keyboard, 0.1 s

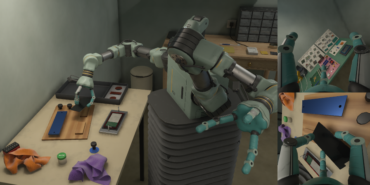R -333 826 1344, -23 80 -55, 30 60 74, 65, tips 0 -37 146, 39 20 146, -38 18 146. L 210 434 534, -69 7 -72, -71 13 69, 142, tips 0 82 147, 71 -41 147, -71 -41 147. Base. Camera 915, -1 49 87, 100 2 0

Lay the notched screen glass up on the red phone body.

R> r4 s3 e7 x15
